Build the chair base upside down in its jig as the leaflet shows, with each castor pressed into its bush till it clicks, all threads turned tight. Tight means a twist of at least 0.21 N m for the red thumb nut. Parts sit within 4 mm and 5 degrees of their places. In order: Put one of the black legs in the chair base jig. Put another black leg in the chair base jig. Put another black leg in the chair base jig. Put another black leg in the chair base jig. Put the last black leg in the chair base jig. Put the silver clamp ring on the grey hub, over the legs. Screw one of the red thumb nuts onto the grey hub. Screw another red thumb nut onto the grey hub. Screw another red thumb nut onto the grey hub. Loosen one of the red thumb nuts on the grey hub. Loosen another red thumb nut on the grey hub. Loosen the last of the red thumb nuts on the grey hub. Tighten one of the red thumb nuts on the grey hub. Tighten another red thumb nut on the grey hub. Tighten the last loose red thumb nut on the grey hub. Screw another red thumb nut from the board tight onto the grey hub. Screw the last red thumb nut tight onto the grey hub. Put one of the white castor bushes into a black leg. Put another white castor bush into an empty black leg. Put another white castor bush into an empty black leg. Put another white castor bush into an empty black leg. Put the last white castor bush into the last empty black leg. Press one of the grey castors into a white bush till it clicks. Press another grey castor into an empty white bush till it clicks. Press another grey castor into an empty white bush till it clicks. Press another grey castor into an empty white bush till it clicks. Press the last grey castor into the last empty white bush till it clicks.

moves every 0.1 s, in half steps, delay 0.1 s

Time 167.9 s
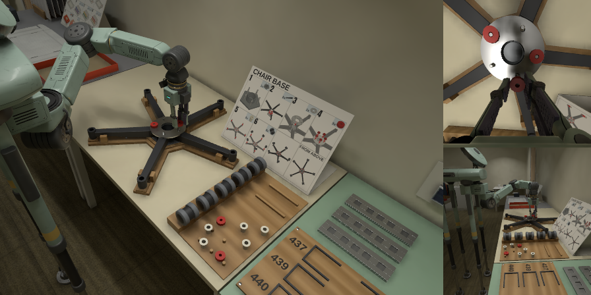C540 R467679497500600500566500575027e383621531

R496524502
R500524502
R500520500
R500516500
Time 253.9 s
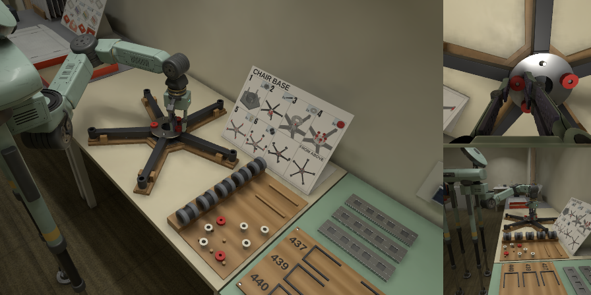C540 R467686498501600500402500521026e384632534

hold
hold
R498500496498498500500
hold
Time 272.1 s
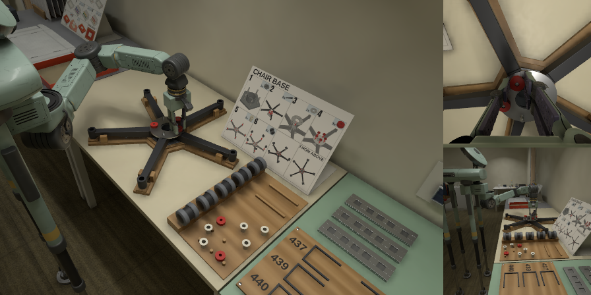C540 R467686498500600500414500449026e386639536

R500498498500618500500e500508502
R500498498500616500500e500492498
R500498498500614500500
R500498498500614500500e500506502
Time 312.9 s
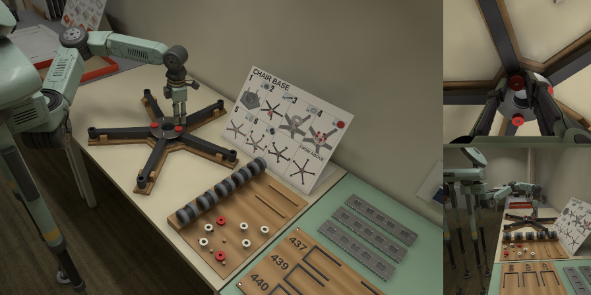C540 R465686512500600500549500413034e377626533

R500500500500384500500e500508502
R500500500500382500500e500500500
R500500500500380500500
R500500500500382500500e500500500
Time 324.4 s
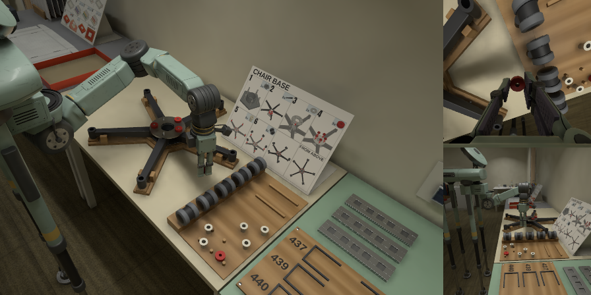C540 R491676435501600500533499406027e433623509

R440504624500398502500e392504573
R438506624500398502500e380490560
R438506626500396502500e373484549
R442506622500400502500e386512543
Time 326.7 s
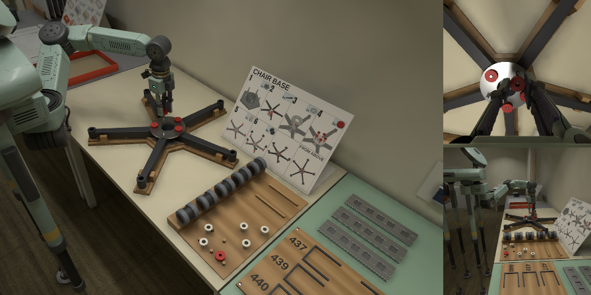C540 R451679514500600500550499587027e362621530

R498526502
R500526500
R500522500
R500514500
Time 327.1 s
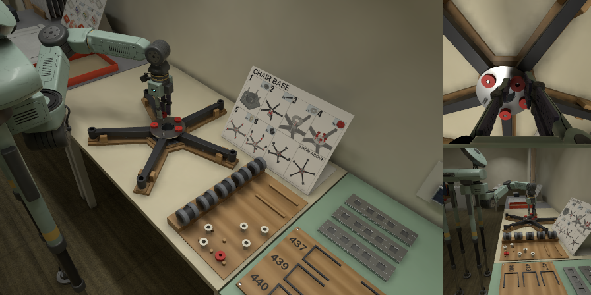C540 R450683515500600500548500588027e361624531

R500508500
hold
hold
R500502500498546500490
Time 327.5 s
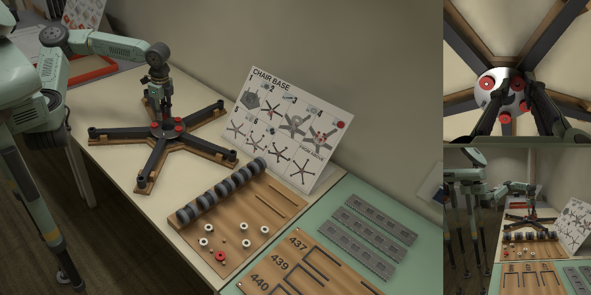C540 R450685515500600501548499587027e361625531

R500502500498592502490
R500502500500616500490
R500502498500616500500e508544513
R500502498500620500500
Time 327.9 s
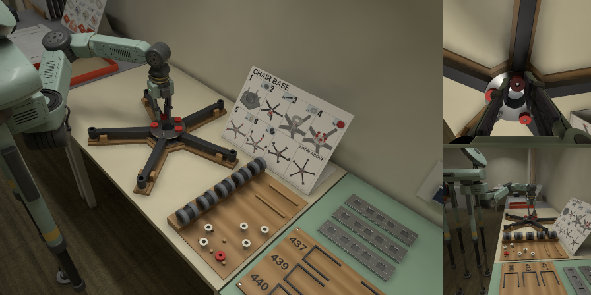C540 R450685515500600500590500544026e362629533

R500502498500620500500
R500502498500622500500
R500502498498618500500e502514504
R500502498500620500500e502508502
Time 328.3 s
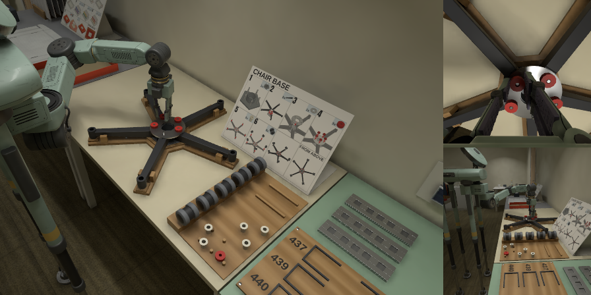C540 R451685515500600500596500473026e363637535

R500502498500618500500
R500502498500620502500e500498500
R498502498500620502500
R498502498500620502500e500500500
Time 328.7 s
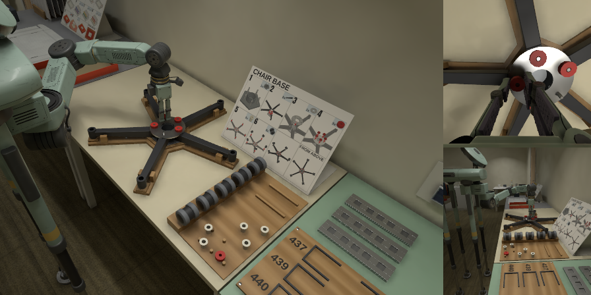C540 R451685515501600500534500406026e364639535

R498502498500618502500e500492498
R498502498500620502500
R498502498500616502500e500498500
R498502498500618502500e500496500
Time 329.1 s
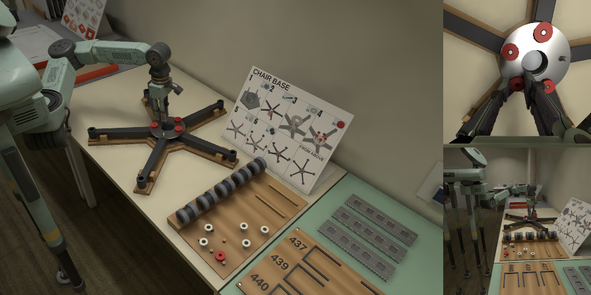C540 R451685515500600500462500407026e364638535

R498502498500620500500
R498502500500618500500e498494498
R498502500500620500500
R498502500502620500500e500510502
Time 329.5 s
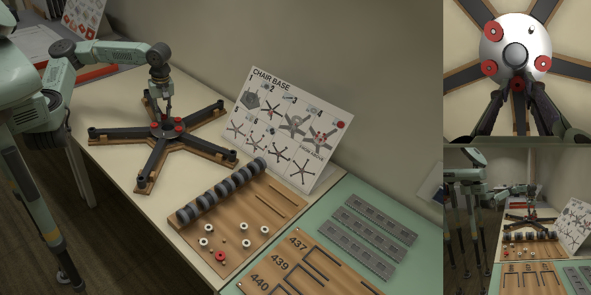C540 R451685515500600499403500475026e364639535

R498502500502620500500e498500500
R498502500500618500500e498494498
R498500500500620500500e498502500
R498500500500618500500e498496498
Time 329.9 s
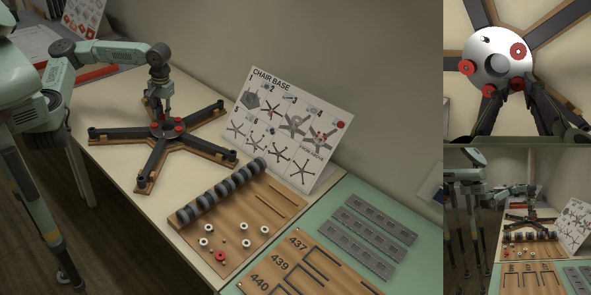C540 R451685515500600500417500555026e364638535

R498500500500618500500
R500500502500620500500e502516504
R500500502500612500500
R500500500500572500500
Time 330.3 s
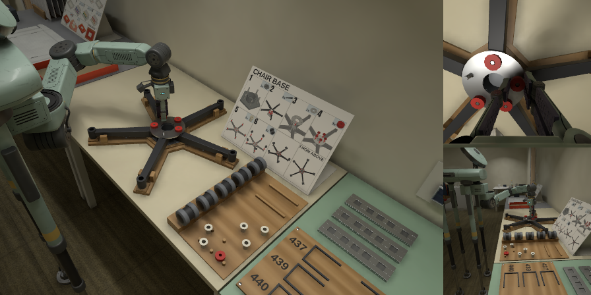C540 R450685515500600500475500597026e364640536

hold
R500500500500504500500
hold
R500500500500494500510
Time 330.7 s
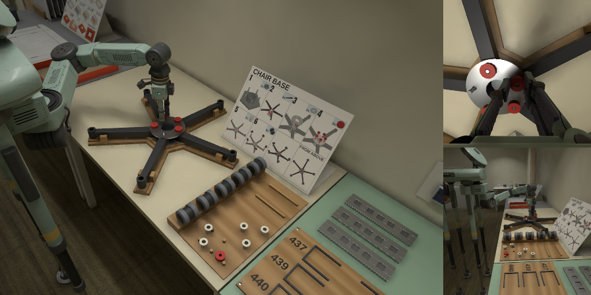C540 R450685515500600500507500600026e365642536

R500500500500454500508
R500500500500410500500
R500500500500388500500
R500500500500384500500
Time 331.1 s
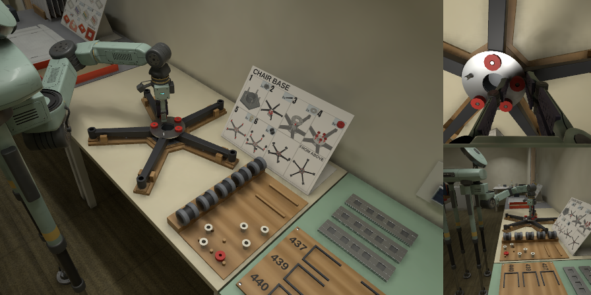C540 R450685515500600500466500594034e364640536

R500500502500384500500
R500500500500384500500
R500500500500384500500
R500500500500384498500
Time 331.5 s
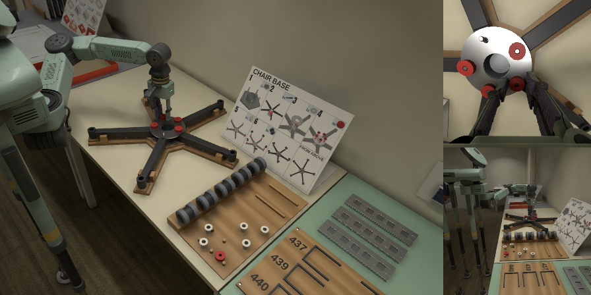C540 R451685515500600500408500538034e363633534

R500500500500380498500
R500500500500384500500e497482494
R500500500500382500500e500488496
R500500500500382500500e500506502
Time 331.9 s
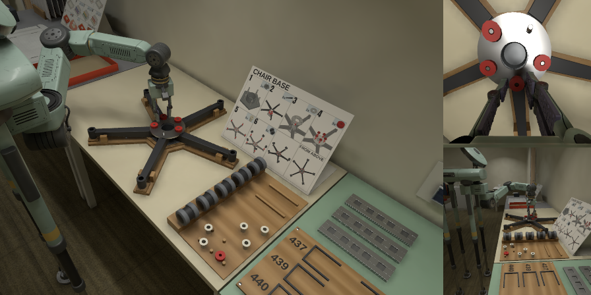C540 R451685515500600500410500457034e362626532

R500498500500380500500e500500500
R500500500500382500500e500504502
R500500500500382500500e500498500
R500500500500380500500e500494498
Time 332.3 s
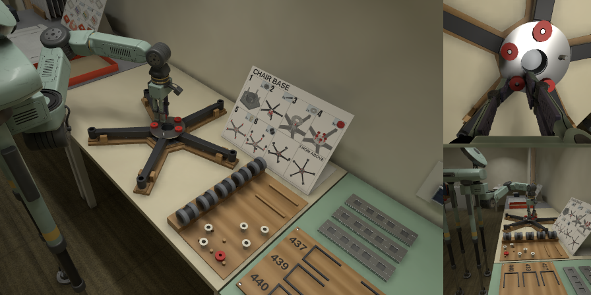C540 R450685515500600500471500404034e362626532

R500500500500380500500e500500500
R500500500500382500500e498502500
R500500500500384500500e500508502
R500500500500384500500
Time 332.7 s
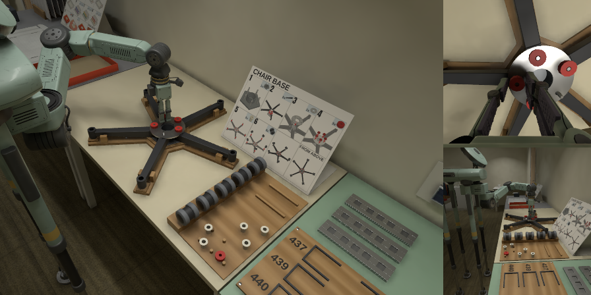C540 R451685515500600500544500410034e362626532

R500500500500384500500e500500500
R500500500500382500500e500498500
R500500500500382500500e500506502
R500500500500382500500e500500500
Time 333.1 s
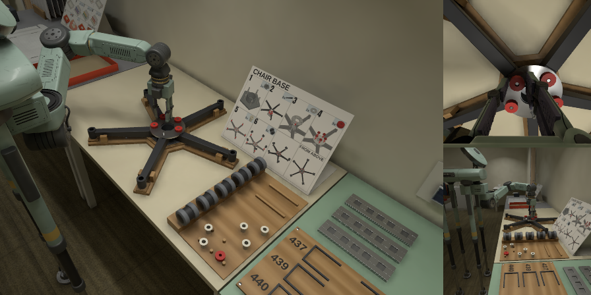C540 R451685515500600500596500471034e362626532

R500500500500380500500e500506502
R500500500500388500485e500504502
R500500500500432500500
R500500500500484500500
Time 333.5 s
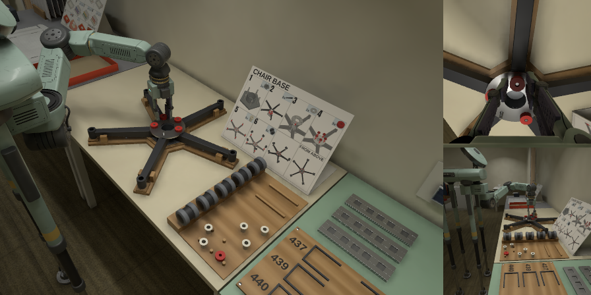C540 R450685515500600500586500551033e362626532

R500500500500544500500
R500500500500590500500
R500500500500614500500
R500500500500616500490e508544513
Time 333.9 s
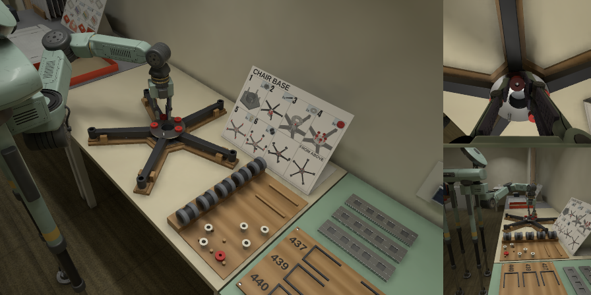C540 R451685515500600500595500532027e362629533

R500500500500616500500
R500500498500614500500
R500500498500616500500
R500500498500618500500e500506502
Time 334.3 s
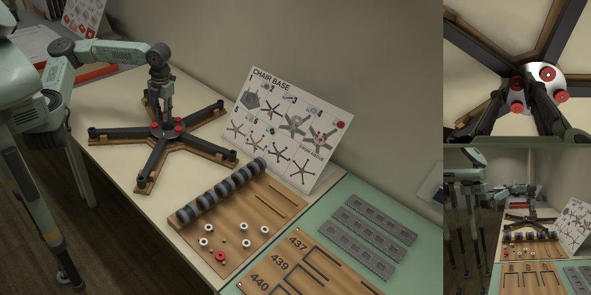C540 R451685515500600500582500443026e363637535

R500500500500616500500
R500500500500620500500e498492498
R500500500500618500500e498494498
R500500498500616500500
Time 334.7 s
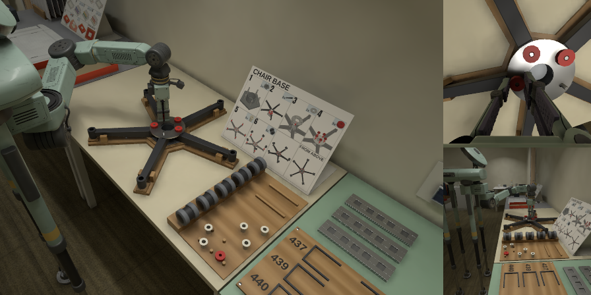C540 R451685515500600500523500403026e364639535

R500500498500616500500e500494498
R500500498500618500500
R498500500500618500500
R498500500500616502500e500498500
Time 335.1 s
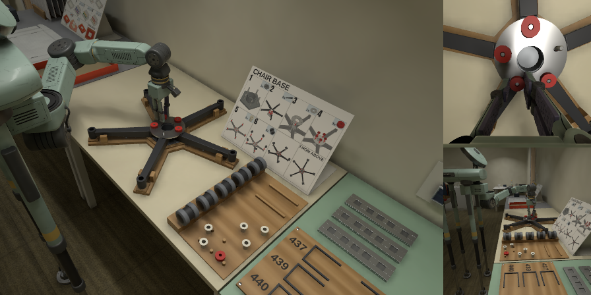C540 R451685515500600500443500418026e363638535

R500500500500616500500e500490498
R500500500500618500500e500498500
R500500500500620500500e500492498
R500500500500616500500
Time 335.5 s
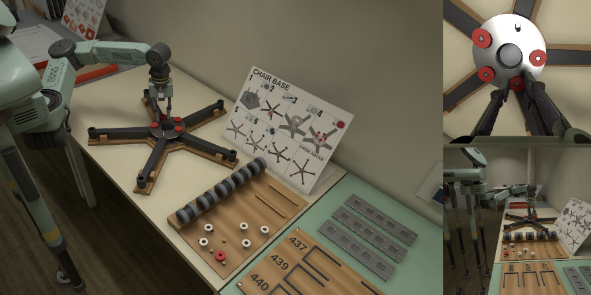C540 R451685515500600500400500496026e364639535

R500500500500618500500e500498500
R498500500500618500500e500494498
R500498500502618500500
R500498500500620500500
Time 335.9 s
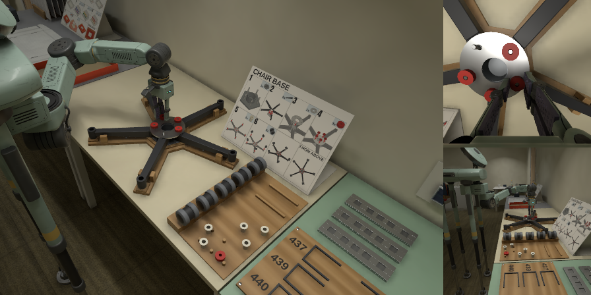C540 R451685515500600500430500571026e363638535

R500498500500618500500
R500498500500610500500
R500498500500570500500
hold
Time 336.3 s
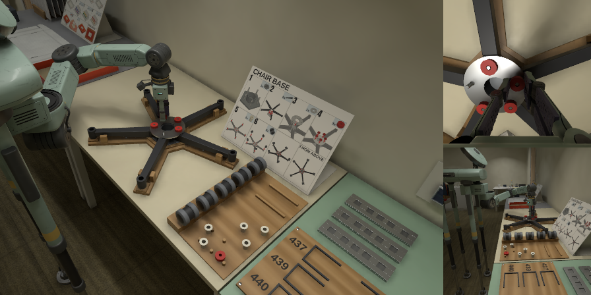C540 R451685515500600500494500600026e365644536

hold
R500498500500500500500
R500498500500494500510
R500498500500454500508
R500498500500410500500
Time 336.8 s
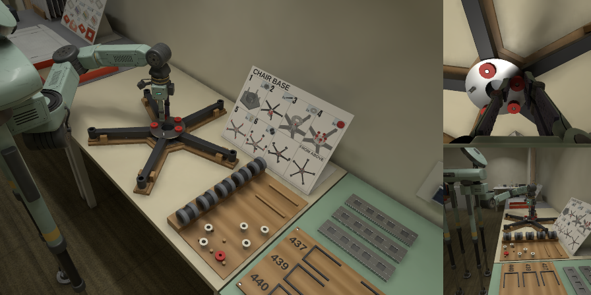C540 R451685515500600500505500600026e365645537

R500500500500388500500
R500500500500384500500
R500500500500382500500
R498500500500384500500
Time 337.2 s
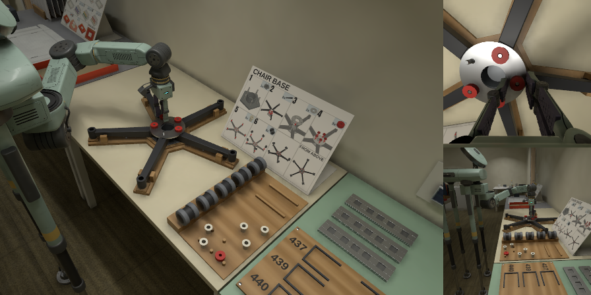C540 R451685515500600500438500579034e364639535

R498500500500384500500
R500500500500382500500
R502500500500380500500e492456487
R500500500500380500500
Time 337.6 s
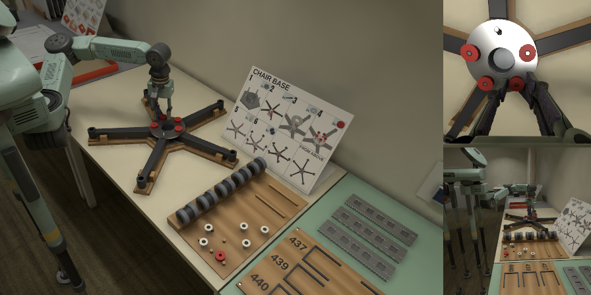C540 R450685515500600500400500509034e363631534

R500500500500384498500e495476491
R500500500500384498500e496492496
R500500500500382500500e498506502
R500500500500382500500e500500500
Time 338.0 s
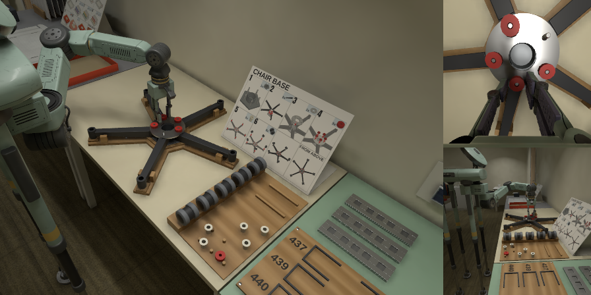C540 R451685515500600500427500431034e361626531

R500500500500382500500e500496498
R500500500500384500500e500500500
R500500500500384500500e500504502
R500500500500382500500e502508504
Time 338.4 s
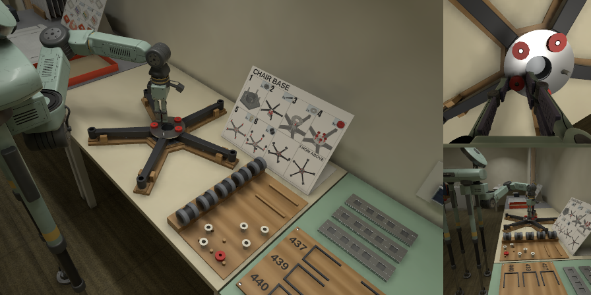C540 R450685515500600500502500400034e361626531

R500500500500382500500
R500500500500382500500e500502500
R500500500500382500500e500502500
R500500500500384500500e500504502
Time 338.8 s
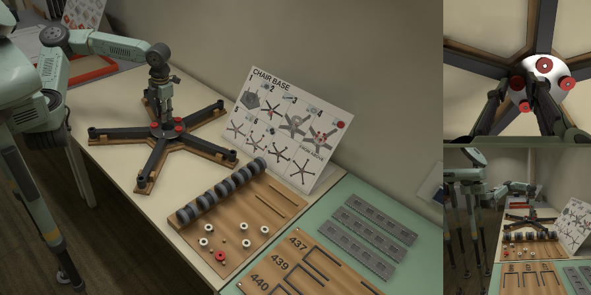C540 R451685515500600500569500428034e362625531

R500498500500384500500e500494498
R500500498500384500500e500504502
R500500500500384500500e500506502
R500500500500392500485
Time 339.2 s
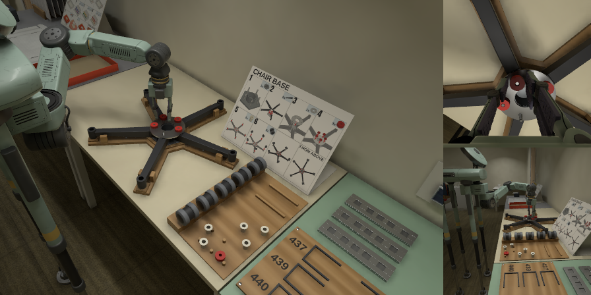C540 R451685515500600500600500503034e362626532

R500500500500428500500
R500500500500482500500
R500500500500544500500
R500500500500590500500
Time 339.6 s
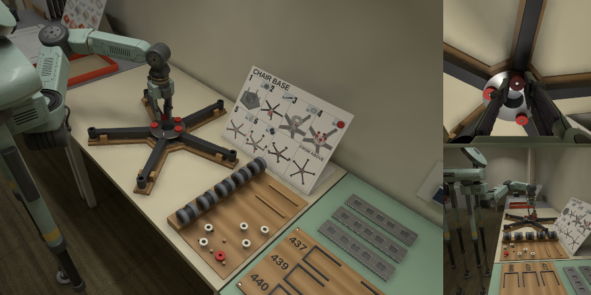C540 R451685515500600500581500559027e361624531

R500500500500614500500
R500500500500620500500e506548515
R500500500500618500490
R500500500500618500500
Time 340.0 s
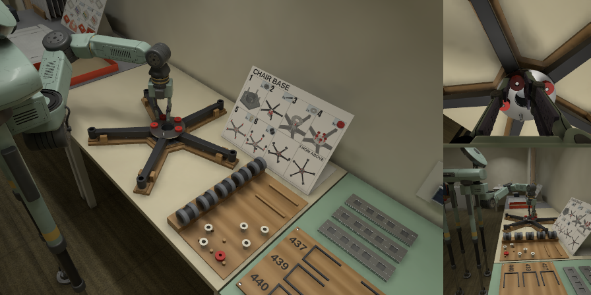C540 R451685515500600500600500502026e362631533

R500500500500616500500
R500500500500618500500
R500500500500618500500e502506502
R500500500500618500500
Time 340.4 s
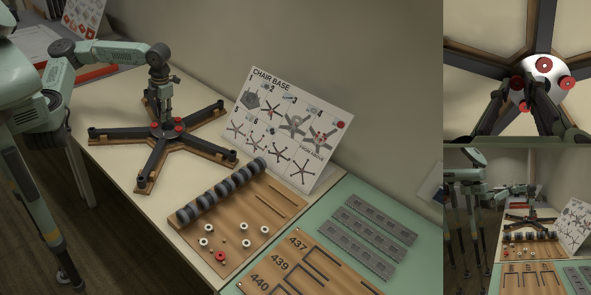C540 R450685515500600500561500420026e363639535

R500500500500616500500e500492498
R500500500500618500500e500492498
R500500500500618500500
R500500500500616500500e502494498
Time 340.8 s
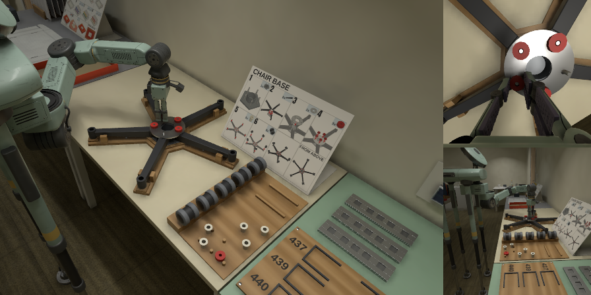C540 R450685515500600500482500402026e363638535

R500498500500616500500
R500498500500618500500e504508502
R500498498502618500500e500496500
R500498498502616500500e500496500
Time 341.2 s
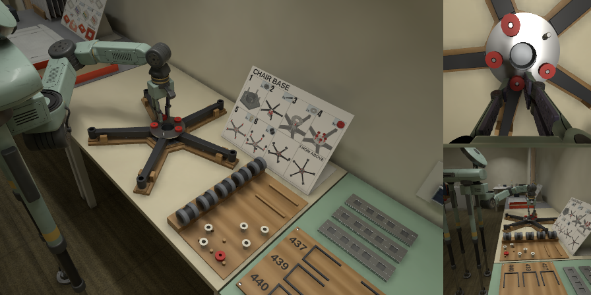C540 R451685515500600500415500448026e364639536

R500498498500618500500e500500500
R500498498500618500500e498492498
R500498498500616500500
R500498498500616500500e498498500
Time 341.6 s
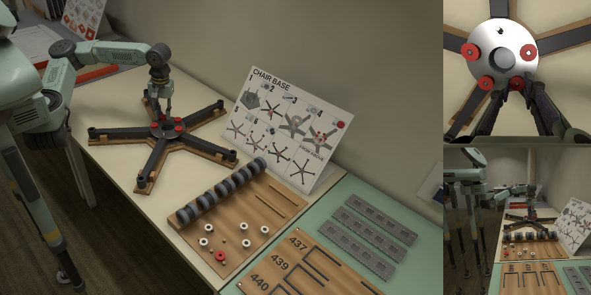C540 R451685515500600500404500528026e364638535

R500498498500618500500e498494498
R500498498500620500500
R498498498500618500500
R498498500500610500500
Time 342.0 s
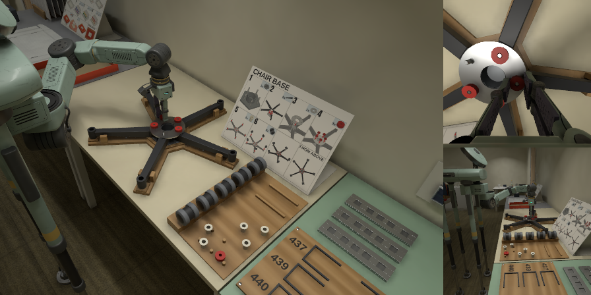C540 R451686515500600500456500590026e364639535

R498498500500570500500
hold
R500498500500504500500
hold
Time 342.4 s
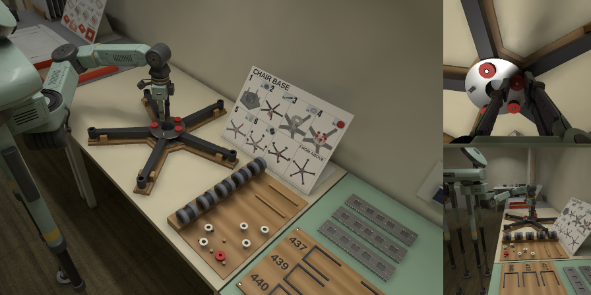C540 R451686515500600500507500600026e365643536

R498498500500492500510
R498498500500454500508
R500498500500410500500
R500500500500386500500
